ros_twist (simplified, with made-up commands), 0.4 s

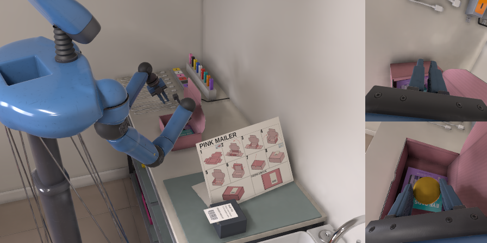R 589 172 117, 18 63 -75, 95 8 29, 53. L 620 370 133, 42 -12 -90, 87 -24 44, 13. Base. Camera -325 -1331 1238, 44 71 -54, 84 -54 -2

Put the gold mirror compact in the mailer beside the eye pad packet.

right_twist: {linear: {x: 0.055, y: 0.105, z: -0.082}, angular: {x: 0.22, y: 0.65, z: -0.72}}
right_gripper: {position: 0.050}
left_twist: {linear: {x: 0.000, y: 0.000, z: 0.000}, angular: {x: 0.00, y: 0.00, z: 0.00}}
left_gripper: {position: 0.013}
cmd_vel: {linear: {x: 0.000, y: 0.000}, angular: {z: 0.000}}
